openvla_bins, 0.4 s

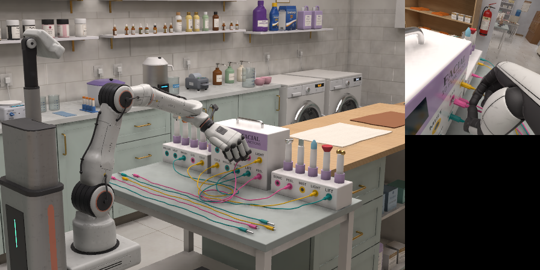R 158 108 2348, 37 82 43, 71 4 -70, 0, tips 24 57 154, 27 76 157, 8 62 105, -14 57 94, -30 55 84. Base. Camera 746, 0 -98 -22

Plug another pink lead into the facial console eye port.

130 127 130 128 128 128 0 129 131 127 129 125 126 128 128 126 128 128 126 128 128 126 128 128 128
